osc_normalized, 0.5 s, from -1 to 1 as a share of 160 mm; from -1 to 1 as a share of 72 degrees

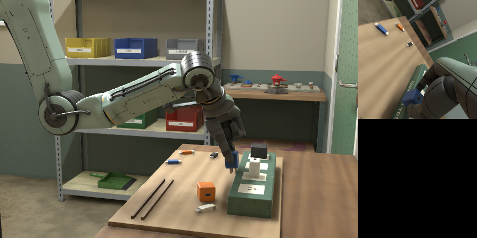R 603 98 896, 36 -3 -93, 8 100 0, 16, tips 20 31 148, 20 78 150, 8 53 81, -13 50 72. Base. Camera 641 -974 1201, -16 97 -20, 99 16 1

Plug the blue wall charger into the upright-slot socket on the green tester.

[0.035, -0.008, 0.071, -0.008, -0.123, -0.001, 0.98, 0.000, 0.000, 0.000, 0.000, 0.000, 0.000, 0.000, 0.000, 0.008, 0.000, -0.006, 0.007, 0.000, 0.000, 0.000]
